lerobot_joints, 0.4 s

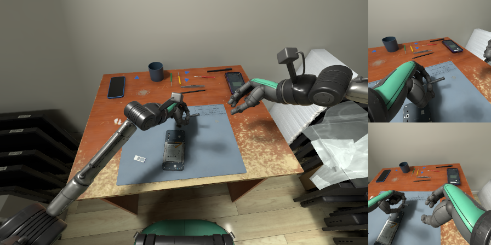R joints 116 76 -120 125 72 -31 79, 481 -152 913, -4 66 -75, 98 -10 -14, 26, tips 15 15 125, 21 57 126, 4 57 125, -9 33 67, -19 34 62. L joints 24 22 -35 112 24 -59 57, 502 -17 817, 2 -62 -79, -100 -2 0, 0, tips 17 -36 106, 19 -53 107, 6 -45 63, -10 -42 56, -22 -42 51. Torso joints 217. Base. Head 0 44. Camera 148 0 1258, 60 0 -80, 0 -100 0
{"right_j1.pos": 115.5, "right_j2.pos": 76.2, "right_j3.pos": -120.2, "right_j4.pos": 125.0, "right_j5.pos": 72.2, "right_j6.pos": -30.5, "right_j7.pos": 79.4, "right_grip.pos": 28, "right_thumb_x.pos": 15.0, "right_thumb_y.pos": 15.4, "right_thumb_z.pos": 124.6, "right_index_x.pos": 20.6, "right_index_y.pos": 57.0, "right_index_z.pos": 125.8, "right_middle_x.pos": 4.0, "right_middle_y.pos": 56.8, "right_middle_z.pos": 125.1, "right_ring_x.pos": -8.8, "right_ring_y.pos": 32.6, "right_ring_z.pos": 67.2, "right_little_x.pos": -19.3, "right_little_y.pos": 34.1, "right_little_z.pos": 62.4, "left_j1.pos": 23.9, "left_j2.pos": 21.8, "left_j3.pos": -34.5, "left_j4.pos": 112.4, "left_j5.pos": 24.2, "left_j6.pos": -59.4, "left_j7.pos": 57.0, "left_grip.pos": 0, "left_thumb_x.pos": 16.7, "left_thumb_y.pos": -35.6, "left_thumb_z.pos": 105.7, "left_index_x.pos": 19.2, "left_index_y.pos": -52.7, "left_index_z.pos": 107.5, "left_middle_x.pos": 6.2, "left_middle_y.pos": -45.1, "left_middle_z.pos": 62.5, "left_ring_x.pos": -9.9, "left_ring_y.pos": -42.0, "left_ring_z.pos": 56.0, "left_little_x.pos": -21.8, "left_little_y.pos": -42.1, "left_little_z.pos": 50.6, "t1.pos": 217.0, "forward.pos": 0.0, "left.pos": 0.0, "turn_left.pos": 0.0, "pan.pos": 0.1, "tilt.pos": 43.9}

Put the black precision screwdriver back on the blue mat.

{"right_j1.pos": 115.0, "right_j2.pos": 68.7, "right_j3.pos": -117.5, "right_j4.pos": 121.9, "right_j5.pos": 60.6, "right_j6.pos": -46.3, "right_j7.pos": 103.0, "right_grip.pos": 28, "right_thumb_x.pos": 15.1, "right_thumb_y.pos": 15.9, "right_thumb_z.pos": 124.8, "right_index_x.pos": 20.6, "right_index_y.pos": 57.2, "right_index_z.pos": 125.9, "right_middle_x.pos": 4.1, "right_middle_y.pos": 56.7, "right_middle_z.pos": 125.1, "right_ring_x.pos": -9.0, "right_ring_y.pos": 32.6, "right_ring_z.pos": 66.8, "right_little_x.pos": -18.3, "right_little_y.pos": 34.2, "right_little_z.pos": 62.6, "left_j1.pos": 36.9, "left_j2.pos": 18.8, "left_j3.pos": -38.9, "left_j4.pos": 101.6, "left_j5.pos": 18.7, "left_j6.pos": -71.3, "left_j7.pos": 52.7, "left_grip.pos": 0, "left_thumb_x.pos": 18.7, "left_thumb_y.pos": -40.6, "left_thumb_z.pos": 103.7, "left_index_x.pos": 19.2, "left_index_y.pos": -48.7, "left_index_z.pos": 106.5, "left_middle_x.pos": 6.2, "left_middle_y.pos": -45.1, "left_middle_z.pos": 62.5, "left_ring_x.pos": -9.9, "left_ring_y.pos": -43.0, "left_ring_z.pos": 56.0, "left_little_x.pos": -21.4, "left_little_y.pos": -42.1, "left_little_z.pos": 50.5, "t1.pos": 217.0, "forward.pos": 0.0, "left.pos": 0.1, "turn_left.pos": 0.0, "pan.pos": 0.2, "tilt.pos": 43.9}
